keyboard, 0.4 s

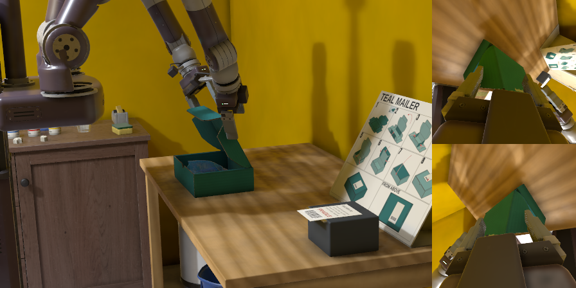R 38 347 1865, 14 84 52, -22 54 -81, 88. L -31 348 2092, 39 84 -38, 59 -55 -59, 88. Base. Camera 1322, -1 21 98, 100 4 0

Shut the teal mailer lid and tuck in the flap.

R> a4 f10 s8 L> a8 f11 w3
